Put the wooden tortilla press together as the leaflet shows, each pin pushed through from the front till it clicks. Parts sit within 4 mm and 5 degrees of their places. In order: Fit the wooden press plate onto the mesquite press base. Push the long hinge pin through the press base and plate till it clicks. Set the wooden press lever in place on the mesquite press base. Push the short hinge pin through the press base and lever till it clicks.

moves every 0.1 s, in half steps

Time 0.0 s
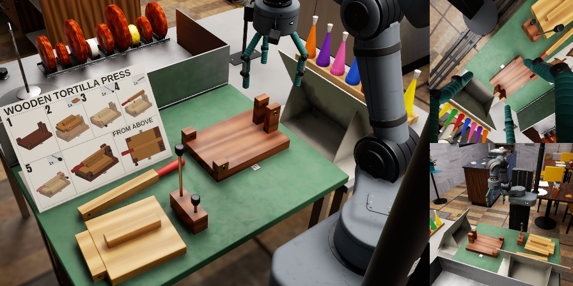C541 R539662498500600501418500443128e574596451

hold
B500505500
B500519500
B500534500
B500542500
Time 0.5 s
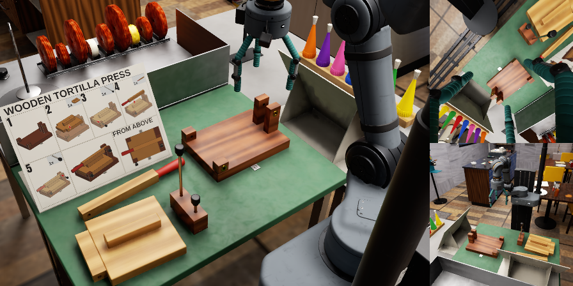C541 R531662492499600500418500443128e568596447

B500540500
B500529500
hold
hold
hold
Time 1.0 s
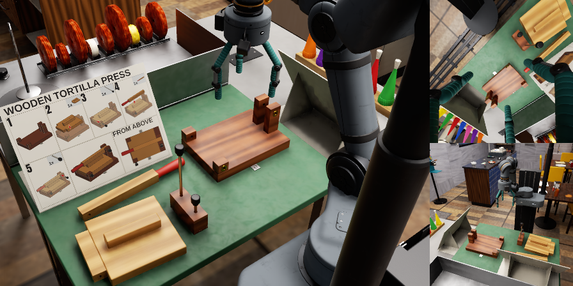C541 R522662486500600501418500443128e558596439

hold
hold
hold
hold
R499500499500498500460
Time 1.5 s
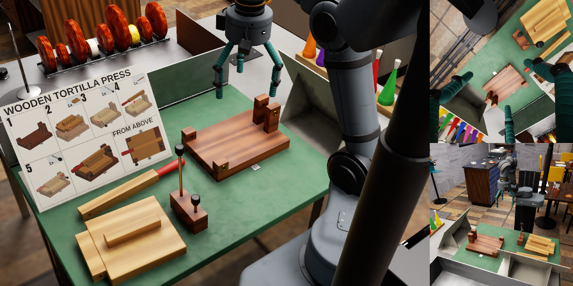C541 R523662487500600501418500443128e558596440

R478500485500492500460
R454500469500482500460
R433500456500474500460
R419500447500470500461
R414500444500468500500
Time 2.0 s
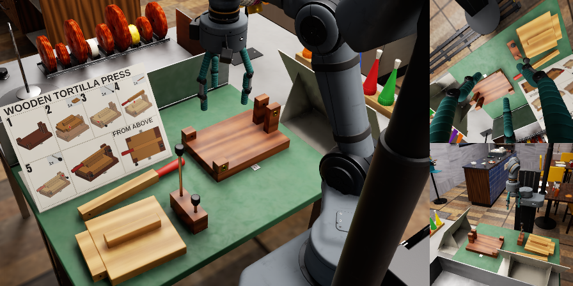C541 R507662476500600501432500427090e552595437

R414500444500466500500
R414502444500466500500
R415508443500466500500
R418516446500466500500
R422524450499464501500
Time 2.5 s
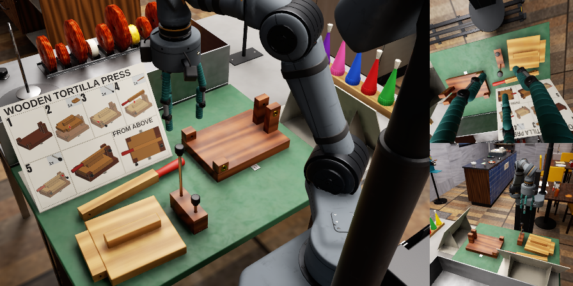C541 R483665461500600501459501409074e536597434

R429536455499464501500
R436546459499464501500
R444556462500464500500e458524493
R451564466500466500500e466528494
R458572474500466503500
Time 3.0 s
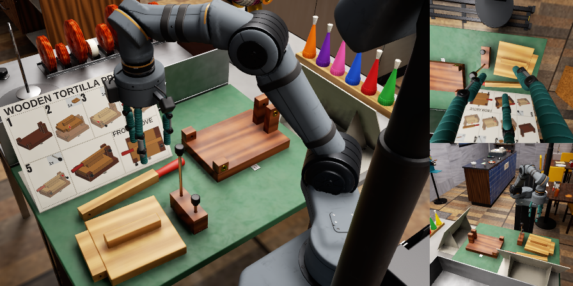C541 R466679451501600501492501400074e522603432

R465582478498466504500
R471590481499466501500
R472594482499466501500
R473596484500466503500
R475598485500466503500
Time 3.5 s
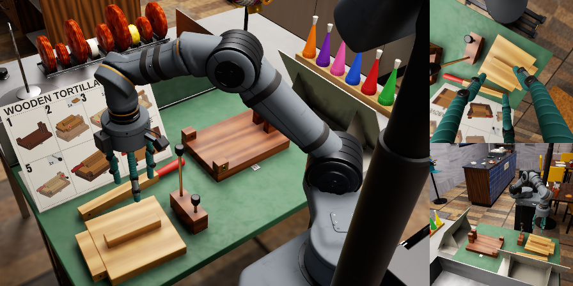C541 R458705446501600500525500403074e513612432

R476598484500466503500
R475596485499468501500e466552499
R480582488499472501500e470554501
R485562493500480503500
R493534496500490503500
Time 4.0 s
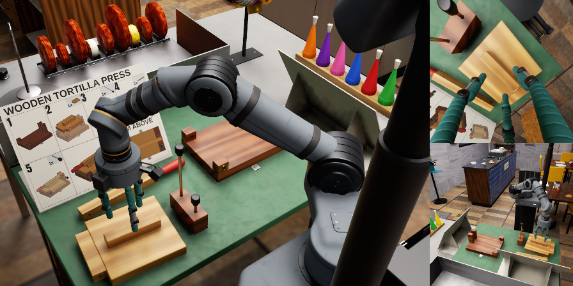C541 R452726442501600500548500413074e503625431

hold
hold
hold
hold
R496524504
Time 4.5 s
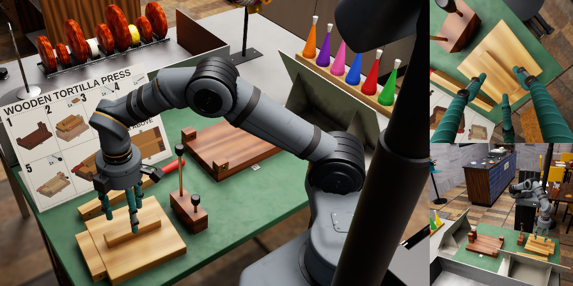C541 R452727442500600500549500413074e503626431

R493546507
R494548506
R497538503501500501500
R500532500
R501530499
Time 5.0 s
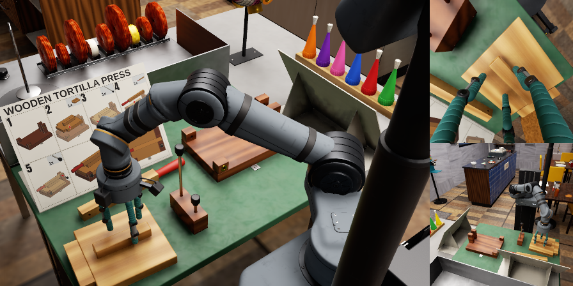C541 R451738443500600500549500413074e499632432

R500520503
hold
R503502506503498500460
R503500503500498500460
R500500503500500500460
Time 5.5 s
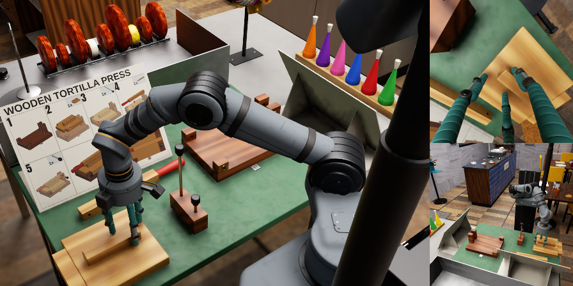C541 R451740443500600500549500413063e499634432

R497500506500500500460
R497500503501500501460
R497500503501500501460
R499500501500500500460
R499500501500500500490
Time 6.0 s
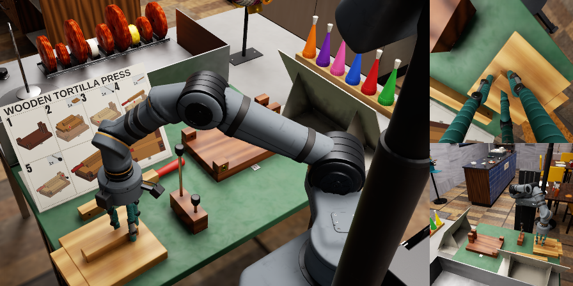C541 R451740443500600500549500413040e499634433

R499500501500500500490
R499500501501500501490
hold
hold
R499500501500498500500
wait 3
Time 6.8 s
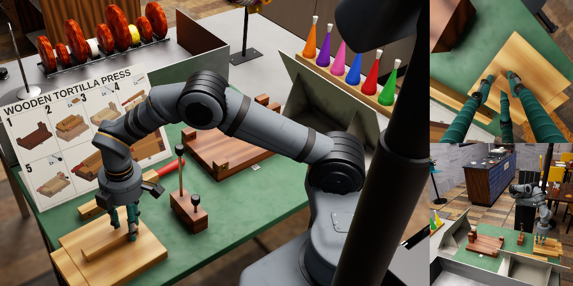C541 R451740443500600500549500413039e499634432

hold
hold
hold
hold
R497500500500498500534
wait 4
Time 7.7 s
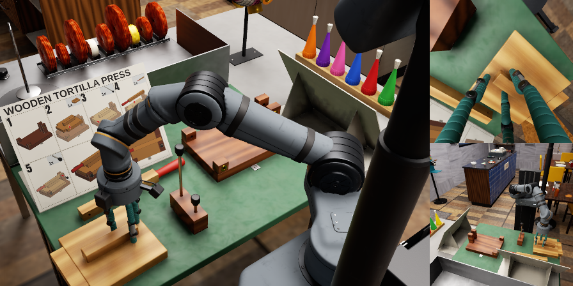C541 R451740443500600500549500413054e499634432

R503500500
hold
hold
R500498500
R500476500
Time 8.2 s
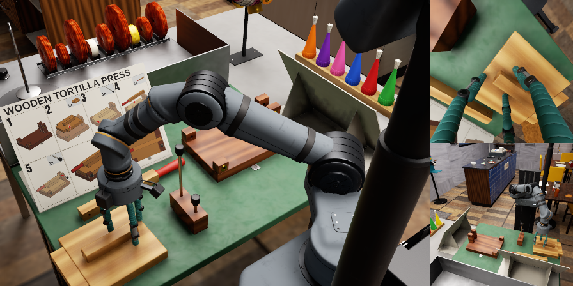C541 R451740443500600500549500413073e499634432

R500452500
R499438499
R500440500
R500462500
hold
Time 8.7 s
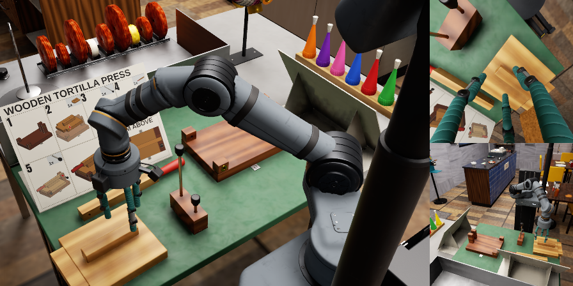C541 R451726443500600500549500413073e502625432

hold
hold
R500500500
R492500494500498500500
R478500483500492500500
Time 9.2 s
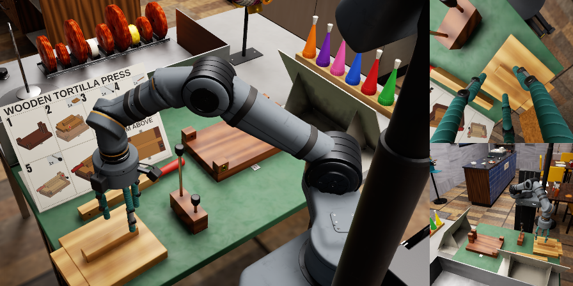C541 R451726443500600500550500413073e501625431

R461502471500486500500
R447504462501482499500
R450512462501484499500
R465526472500490500500
R483536488500494503500
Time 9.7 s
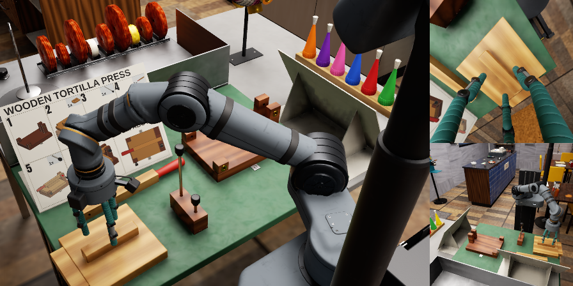C541 R439731434501600500561500421073e491630427

R494540497e494532500
R500540500
R500538500
R499530499500500500500
R500516500
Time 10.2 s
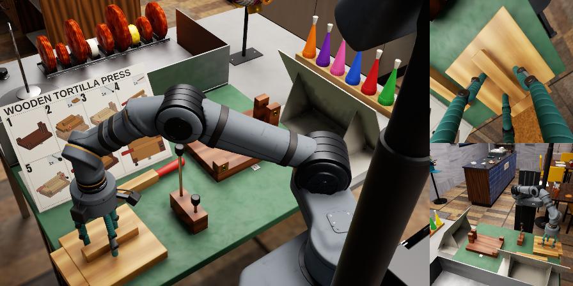C541 R438740434501600500562500421073e489638427

hold
hold
R500498500500500500460
R500500500500500500460
R500500500500500500460
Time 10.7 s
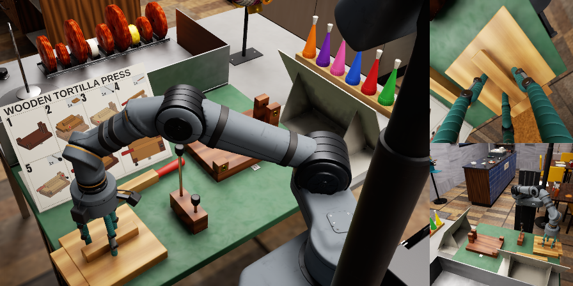C541 R438740434500600500562500421066e489638427

R500500500500500500460
R500500500500500500460
R500500500500500500460
R500500500500500500490
R500500500500500500490
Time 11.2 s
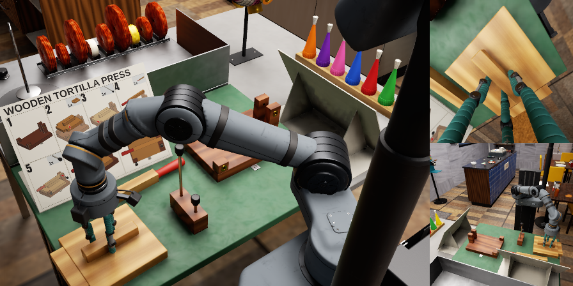C541 R438740434500600500562500421044e489638427

R500500500500500500490
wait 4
R500478500
R500454500
R497426500
R499412499
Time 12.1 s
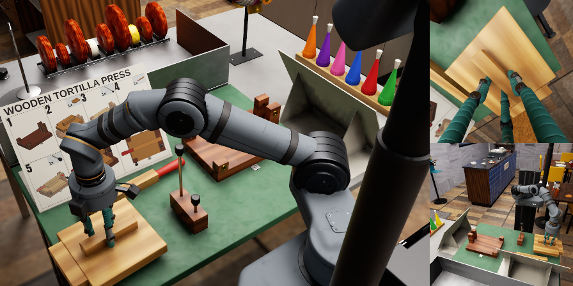C541 R438733434501600501562500421044e491633426

R499438499
R500474500
hold
hold
hold
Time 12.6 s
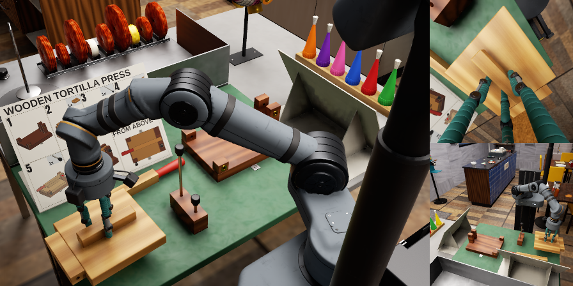C541 R438725434500600501562500421044e492628426

hold
hold
R501492499
hold
hold
hold
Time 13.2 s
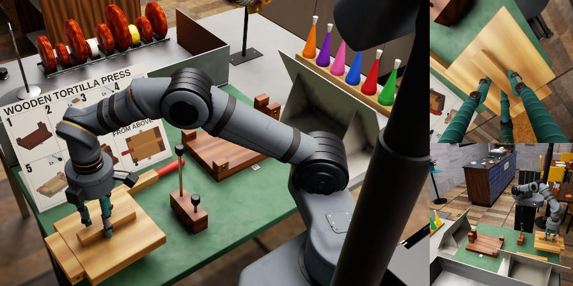C541 R438725434500600501562500421044e492628426

R487482521
R471466542
R455454563
R449450574501502501500
R454448582
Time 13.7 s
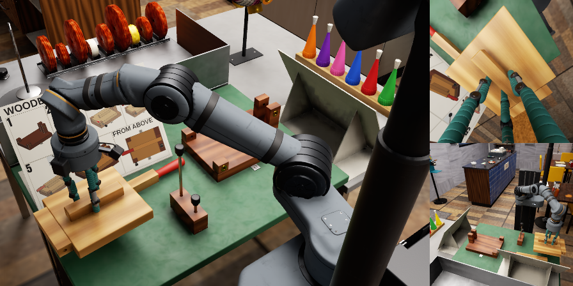C541 R429716449501600500561499421044e485630432

R464450587504502504500
R484454596
R508460598503502503500
R536468596
R556478588503502503500e544492549
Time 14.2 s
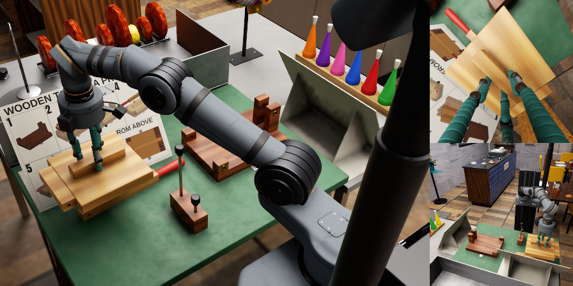C541 R431707474499600502561502421044e481633442

R575488578e564482547
R585494568501504501500
R591498560
R591498557500502500500
R591500557
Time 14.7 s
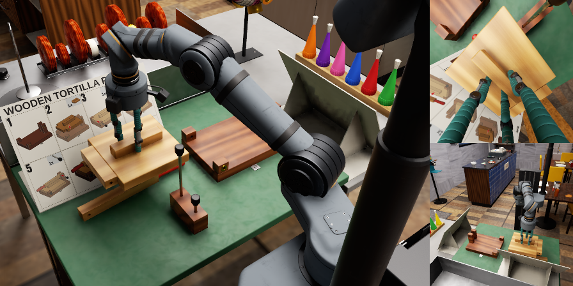C541 R454708492497600504559504420044e501626454

R591500557
R591500557500502500500
R589498559
R591500557
R589500559501502499500
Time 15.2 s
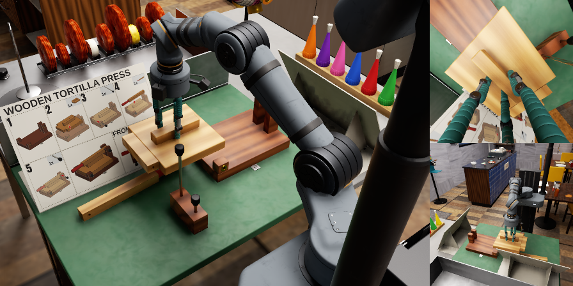C541 R476709507497600504559505419044e518622462

R589500559
R589500559500502500500e560508531
R589500559501504501500e559510532
R589500559
R588506557
